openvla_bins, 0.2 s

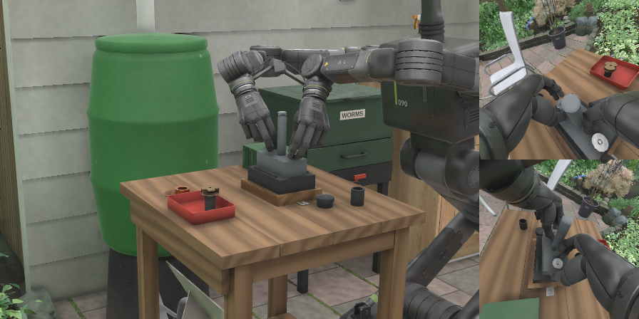R 79 -41 1698, 34 90 28, 11 26 -96, 29, tips 15 25 124, 23 69 126, 6 69 125, -10 40 66, -22 39 60. L 129 -19 1617, -35 91 21, -10 -26 96, 29, tips 15 -25 124, 24 -69 125, 7 -69 125, -10 -40 66, -22 -39 59. Base. Camera 519, 1 -97 -26

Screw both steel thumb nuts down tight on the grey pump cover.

128 128 128 128 128 128 52 128 131 128 128 123 127 128 121 128 128 128 128 128 128 128 128 128 128 128 128 128 54 129 125 128 128 134 128 128 132 128 128 128 128 128 128 128 128 128 128
